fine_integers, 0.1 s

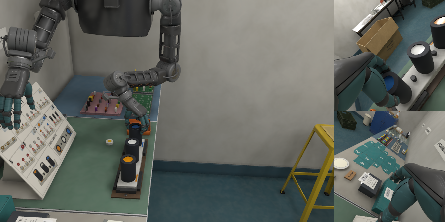R 679 -162 1163, 0 0 -100, 100 0 0, 96, tips 15 -12 123, 21 106 124, 4 106 125, -13 107 122. L 355 132 929, 0 -1 -100, -35 -94 1, 50, tips 15 -12 125, 24 -78 126, 6 -77 125, -10 -40 65. Base. Camera 1442 264 1626, -88 0 -48, -3 100 5
67897,-16192,116302,-22211,-22217,-2,9600,1493,-1202,12307,2112,10564,12424,394,10632,12533,-1255,10667,12163,35486,13220,92925,30857,-5516,-14,5026,1504,-1248,12451,2370,-7827,12557,626,-7719,12548,-977,-4024,6478,0,0,0

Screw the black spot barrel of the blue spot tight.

67915,-16192,116322,-22207,-22218,-4,9600,1492,-1200,12307,2112,10562,12425,393,10631,12533,-1256,10666,12164,35541,13299,92915,30089,-8805,-23,3427,1605,-2937,12195,2269,-6822,12405,626,-6667,12293,-977,-4023,6179,0,0,0
